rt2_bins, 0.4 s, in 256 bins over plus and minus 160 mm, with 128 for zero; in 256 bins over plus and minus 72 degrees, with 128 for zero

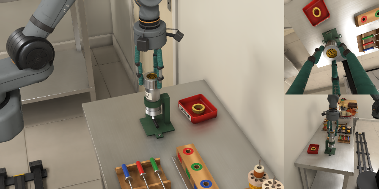R 573 128 192, 0 0 -100, 38 -93 0, 56. Camera 230 -1125 1031, 20 80 -57, 96 -27 -5

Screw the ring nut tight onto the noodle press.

0 129 128 128 128 128 160 120
